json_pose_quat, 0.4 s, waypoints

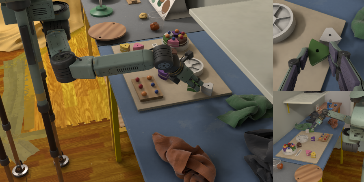R 720 -419 72, 61 28 -74, 41 -91 0, 41. Base. Camera 229 -1541 911, 18 79 -59, 97 -24 -3
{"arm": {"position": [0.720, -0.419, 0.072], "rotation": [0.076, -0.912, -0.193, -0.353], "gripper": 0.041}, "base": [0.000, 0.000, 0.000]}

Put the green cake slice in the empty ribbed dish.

{"arm": {"position": [0.726, -0.401, 0.101], "rotation": [0.033, -0.929, -0.085, -0.359], "gripper": 0.033}}
